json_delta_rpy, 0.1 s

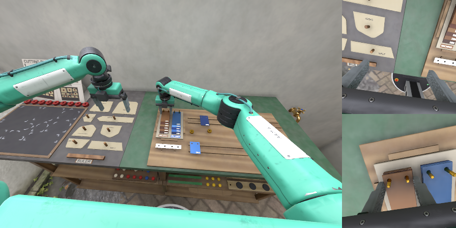R 700 84 871, 0 -1 -100, 0 -100 1, 53. L 509 286 1073, 0 0 -100, 0 -100 0, 110. Base. Camera 136 8 1449, 69 5 -72, 7 -100 0

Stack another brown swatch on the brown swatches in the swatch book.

{"right": {"position": {"x": -0.4, "y": 0.0, "z": 0.3}, "grip": 0.62}}
